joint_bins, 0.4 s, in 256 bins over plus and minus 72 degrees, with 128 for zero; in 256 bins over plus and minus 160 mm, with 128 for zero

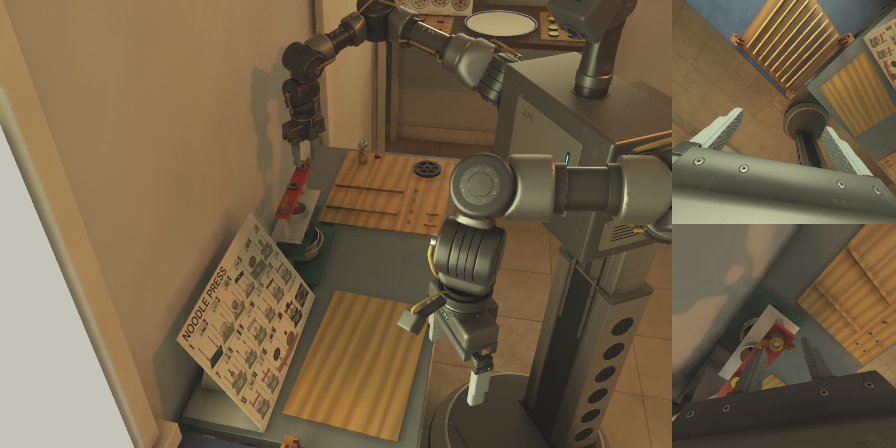R joints 117 61 -131 92 -72 12 5, 486 -532 265, 0 -1 -100, -92 -39 0, 48. L joints -39 142 44 95 -78 36 134, 517 392 471, 0 0 -100, 0 -100 0, 110. Torso joints 833. Base. Camera 830 888 1168, -22 -76 -61, -95 31 -4

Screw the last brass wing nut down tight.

127 127 127 121 129 131 114 111 128 128 128 128 128 128 128 255 128 128 128 128
